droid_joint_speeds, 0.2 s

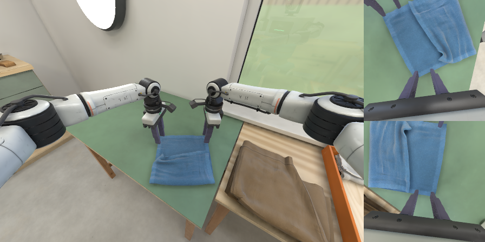R joints 87 16 -99 58 -85 79 -48, 585 -117 51, -1 4 -100, 100 0 -1, 40. L joints 85 16 -94 59 -90 82 -63, 577 106 54, -2 -4 -100, -96 28 1, 40. Torso joints 294. Base. Head 0 41. Camera 154 0 531, 75 0 -66, 0 -100 0

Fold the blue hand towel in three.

[0.06, 0.22, -0.06, 0.57, -0.11, -0.06, 0.37, 0.69, 0.02, 0.25, -0.04, 0.67, -0.10, -0.07, -0.04, 0.69, 0.000, 0.000, 0.000, 0.00, 0.00, 0.00]
